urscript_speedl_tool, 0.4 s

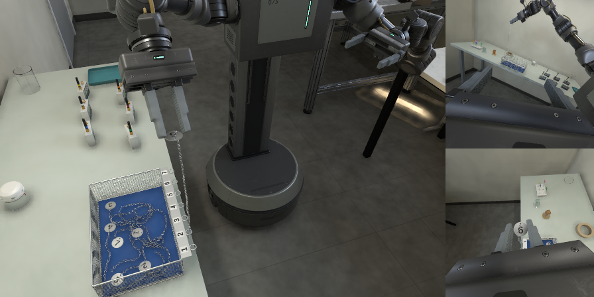R -78 320 383, 26 68 -69, -89 -11 -45, 29. L 414 429 851, -84 7 -54, -55 -10 83, 110. Camera 1534, 0 69 72, 100 0 0

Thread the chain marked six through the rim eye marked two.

speedl(in_tool([0.000, 0.022, 0.002, 0.00, 0.00, 0.00]), a=5) # right
rq_move(196) # right
speedl(in_tool([0.000, 0.000, 0.000, 0.00, 0.00, 0.00]), a=5) # left
rq_move(0) # left
